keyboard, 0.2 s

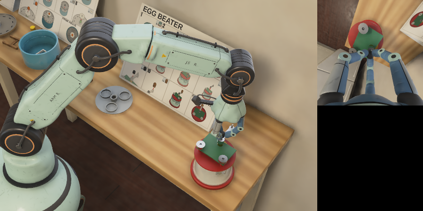R 183 988 737, -6 100 -5, 65 8 76, 11, tips 0 -13 146, 11 7 146, -12 7 146. Base. Camera 1170, 0 76 65, 100 0 0

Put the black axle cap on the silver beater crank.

> f10 x11
